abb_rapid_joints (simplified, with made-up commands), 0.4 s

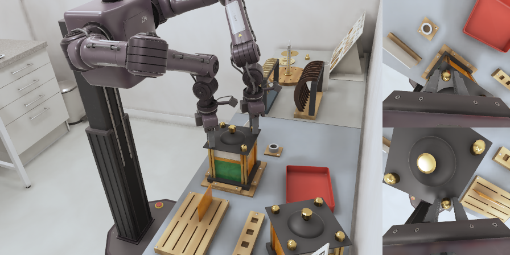R joints 99 21 -118 111 -63 -1 -34, 388 -60 188, 0 1 -100, 52 -86 -1, 29. L joints 104 10 -130 85 -54 17 17, 509 58 188, 0 0 -100, 51 -86 0, 29. Torso joints 824. Base. Camera 805 -986 882, -40 75 -53, 91 40 -11
T_ROB_R: MoveAbsJ [99.0,21.1,-118.3,111.0,-63.3,-1.1,-33.6], v10, fine, tool0;
T_ROB_R: g_MoveTo 29.1;
T_ROB_L: MoveAbsJ [104.3,9.6,-129.5,85.3,-54.1,16.7,17.1], v10, fine, tool0;
T_ROB_L: g_MoveTo 29.1;
Set_torso [823.7];
Set_base [0.0,0.0,0.0];

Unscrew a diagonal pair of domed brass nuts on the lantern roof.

T_ROB_R: MoveAbsJ [93.2,23.3,-111.8,109.8,-69.5,-4.3,18.9], v80, fine, tool0;
T_ROB_L: MoveAbsJ [104.2,9.5,-129.5,85.3,-54.0,16.5,-37.6], v10, fine, tool0;
